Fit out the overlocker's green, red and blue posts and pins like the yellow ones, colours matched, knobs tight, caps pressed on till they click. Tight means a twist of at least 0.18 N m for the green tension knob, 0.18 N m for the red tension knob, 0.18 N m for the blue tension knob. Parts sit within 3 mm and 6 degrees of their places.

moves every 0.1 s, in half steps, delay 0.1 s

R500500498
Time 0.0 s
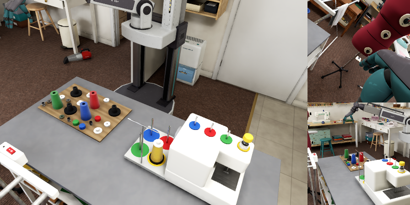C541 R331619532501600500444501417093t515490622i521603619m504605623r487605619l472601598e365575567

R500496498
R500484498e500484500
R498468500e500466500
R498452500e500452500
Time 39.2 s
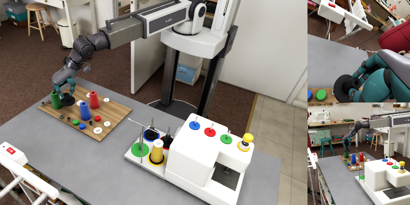C541 R412657436500600500412500452016t515530622i524563622m506558623r492529565l483531557e453604469

R595478442500476498500m499492496
R598484446498476498500l501500500
R600488447498478498500
R603490449500478500500
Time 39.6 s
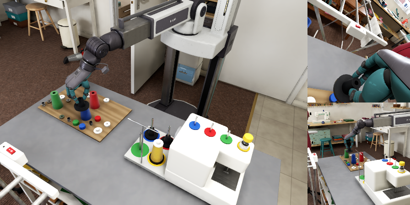C541 R435651422500600500423500436016t515530622i524563622m506558623r492529564l483530557e472599461

R603494451500476500500
R601496451500478498500
R599496454500478498500
R599498454500478498500
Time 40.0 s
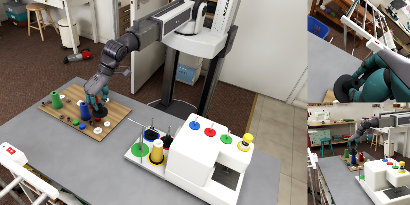C541 R454650413500600500433500426016t515530622i524563622m506557622r492529564l483530557e484599456

R598500456500478498500
R592502457500480498500
R590504457498482498500
R586510460498486498500t499510497i499497499m500494497
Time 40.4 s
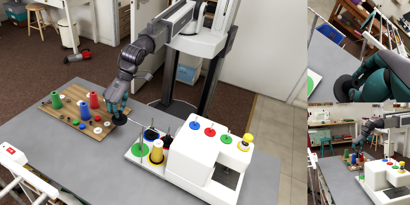C541 R478650402500600500447500415016t515530622i524563622m506557622r492529564l483530557e502599449

R579516463500492498500t499508498i499498500m500495498
R560524471t499510497m500494497
R541528480t500511497i500496500m500493497
R519518491
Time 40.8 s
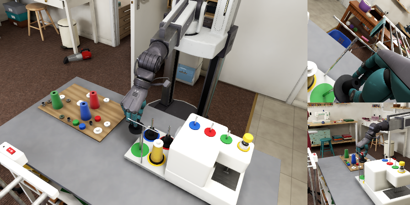C541 R493654395500600500451500413016t515530622i523563623m506558623r492529564l483530557e512602444

R504506497
Rt500509497i499497499
Rt500507498i499499500m500494498
hold
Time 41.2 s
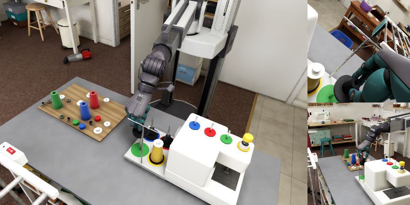C541 R495656394500600500451500413016t515529622i524563623m506558623r492529564l483530557e513603444

hold
R498500500
R500504500
R500510500
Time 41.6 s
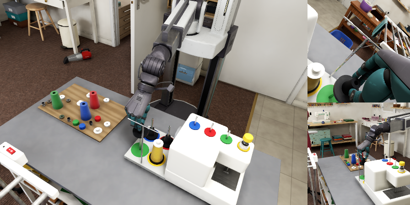C541 R495656394500600500451500413016t515529622i523563623m507558623r492529564l483530557e513603444

R498514500
R498518500
R498522500
R498532498
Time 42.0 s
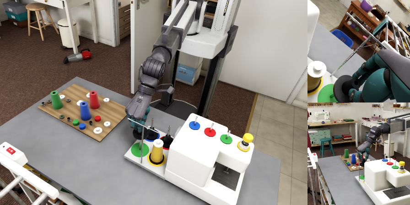C541 R495659394500600500451500413016t515529622i523563623m507558623r492529564l483530557e513607444

R498544500
R498554500
R498556500
R498556500
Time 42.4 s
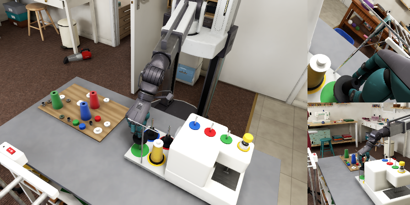C541 R495669394500600500451500413016t515529622i523563623m507558623r492529564l483530557e513616443

R498554500
R500552498
R500548500
R498534500
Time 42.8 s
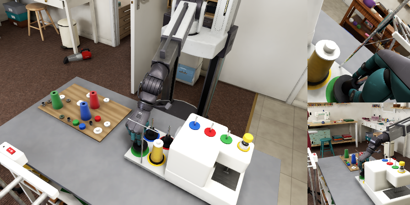C541 R495681394500600500451500413016t515529622i523563623m507558623r492529564l483530557e513625443

R498524500t500510497m499493496
Ri500498499
hold
Rt501511497
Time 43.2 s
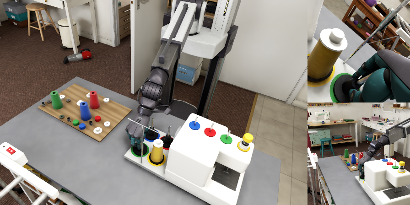C541 R495685394500600500451500413016t515529622i523563623m506558622r492529564l483530557e513627443

hold
Rt501508498m500495498r500500499l500501500
Rt500502499i500499500m500498499l500501500
Rt500499500i500501500m500501500r500500501l500499500
Rr500500501l500499500
R498496500t500499500i500501500m500501500r499500500
R498478500t500499500i500502500m500501500r500500499
